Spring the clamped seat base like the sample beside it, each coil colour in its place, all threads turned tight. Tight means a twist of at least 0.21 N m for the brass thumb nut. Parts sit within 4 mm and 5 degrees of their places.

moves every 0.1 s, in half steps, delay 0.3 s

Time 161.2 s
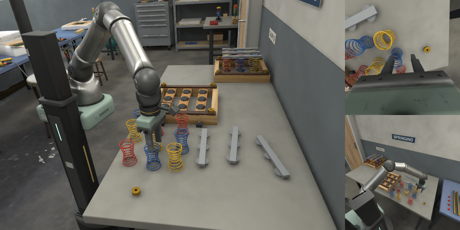C529 R473630422500600500476500403046e437533495

R463572446498444500500
R476558466498464500500
R490538484498482500500
R497522495
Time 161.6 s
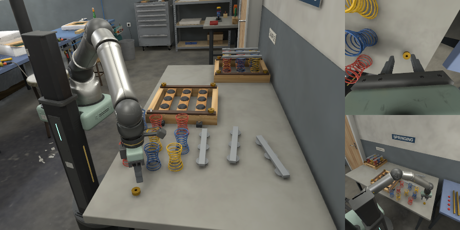C529 R462647406500600501528501404046e432545479

R500510500
hold
R500500500
hold
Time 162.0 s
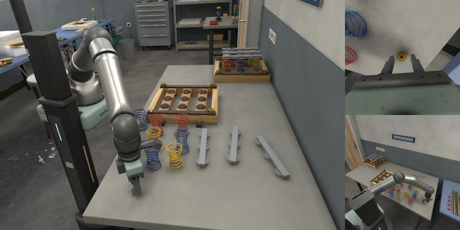C529 R461653404500600500536500407046e431548476

hold
R500504502
R498508502502500500500
R498510502
R498510502
R498512502
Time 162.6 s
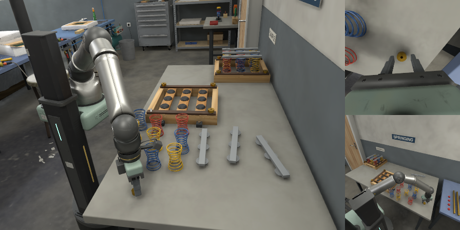C529 R461654404500600500536500407046e431549476

R500512500
R500510500
R500508500
R500506500
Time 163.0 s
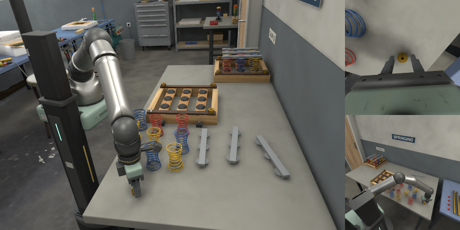C529 R460656405500600501536501407046e431550475

hold
hold
R500500500500500500460
R500500500500500500460
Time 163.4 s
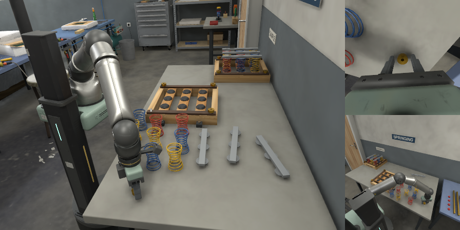C529 R460658405500600501536501407046e432551475

R500500500500500500461
hold
hold
hold
